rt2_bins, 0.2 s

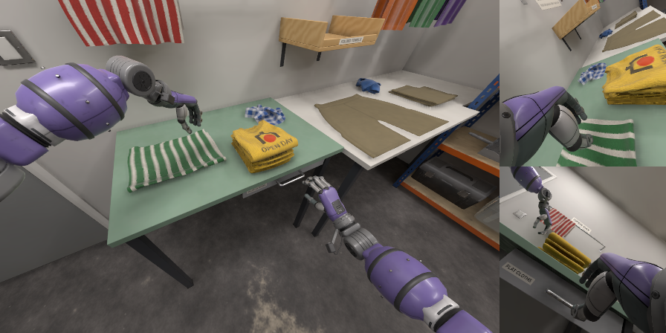R 561 -213 754, 80 42 -42, 37 19 91, 44, tips 15 17 124, 21 76 125, 4 76 125, -13 77 121. L 683 191 947, 8 -4 -100, -90 42 -9, 29, tips 15 -25 124, 21 -69 125, 4 -69 125, -12 -69 122. Base. Head 0 45. Camera 186 0 1249, 71 0 -71, 0 -100 0

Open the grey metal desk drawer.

0 128 129 127 128 127 127 142 128 130 128 128 126 128 128 126 128 128 126 128 128 128 128 128 128 128 178 128 128 128 128 128 128 128 128 128 128 128 128 128 128 128 128 128
